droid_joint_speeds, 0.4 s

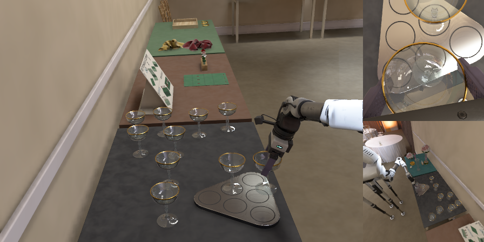R joints -55 106 101 140 110 64 -77, 625 -90 156, 36 -9 -93, -26 -97 0, 93. Torso joints 666. Base. Camera 909 950 826, -1 -90 -43, -100 4 -6

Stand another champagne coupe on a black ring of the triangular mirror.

[0.07, -0.04, 0.06, -0.07, 0.05, 0.00, -0.01, 0.23, 0.000, 0.000, 0.000, 0.000]
